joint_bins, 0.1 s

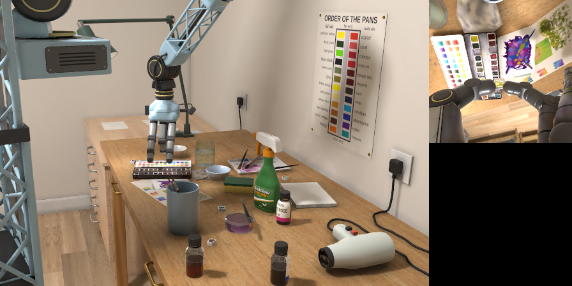R joints 19 71 43 130 74 -42 56, 463 172 106, 0 0 -100, -60 -80 0, 11, tips 0 -20 158, 30 114 165, 0 14 160, -30 114 165. Torso joints 699. Base. Camera -241 -1180 566, 53 80 -27, 83 -55 1

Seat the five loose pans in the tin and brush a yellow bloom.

120 133 129 121 129 127 127 13 128 128 128 128 128 128 128 128 128 128 128 128 128 128 128 128
